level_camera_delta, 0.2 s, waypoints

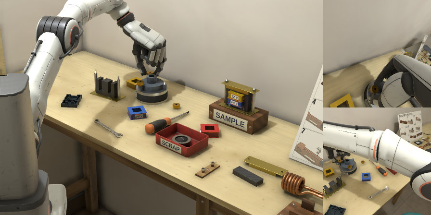R -37 713 1782, -1 100 0, 97 1 -23, 11, tips 21 43 176, 22 88 178, 10 63 89, -15 61 80, -31 60 72. Base. Camera 799, 0 43 90, 100 -1 0

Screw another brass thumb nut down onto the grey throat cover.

R500498500501474499503t500497500i500503500m500500500r500500500l501499500 B500500500
